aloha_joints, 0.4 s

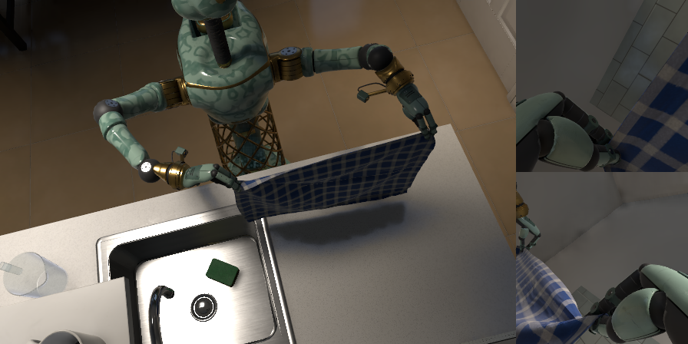R joints 144 37 44 85 47 -34 -99, 470 -33 1278, 38 73 -57, 21 53 82, 0, tips 9 38 104, 18 38 104, 2 43 108. L joints 114 72 117 92 54 74 -161, 463 414 1282, 58 34 -74, -75 -11 -65, 0, tips 12 -33 105, 18 -41 105, 4 -39 106. Torso joints 706. Camera 874 36 2182, -42 -1 -91, 21 97 -11
[1.987, 1.254, 2.049, 1.605, 0.937, 1.288, -2.805, 0.00, 0.012, -0.033, 0.105, 0.018, -0.041, 0.105, 0.004, -0.039, 0.106, 2.519, 0.643, 0.771, 1.481, 0.817, -0.600, -1.722, 0.00, 0.009, 0.038, 0.104, 0.018, 0.038, 0.104, 0.002, 0.043, 0.108, 0.706]

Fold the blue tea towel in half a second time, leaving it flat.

[1.977, 1.241, 2.040, 1.573, 0.930, 1.261, -2.812, 0.00, 0.017, -0.067, 0.088, 0.015, -0.020, 0.093, 0.004, -0.028, 0.099, 2.504, 0.627, 0.775, 1.456, 0.818, -0.608, -1.720, 0.00, 0.016, 0.066, 0.088, 0.015, 0.021, 0.094, 0.005, 0.028, 0.099, 0.706]
